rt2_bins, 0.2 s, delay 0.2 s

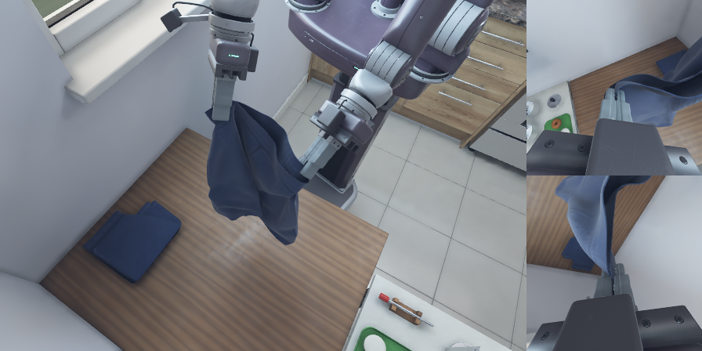R 566 7 549, 43 17 -89, 48 79 39, 7. L 514 175 485, 82 -2 -57, -24 -92 -32, 2. Base. Camera 790 308 957, -38 -33 -86, -69 73 3

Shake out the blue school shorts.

0 127 124 124 132 132 116 235 126 128 131 141 145 116 255 128 128 128
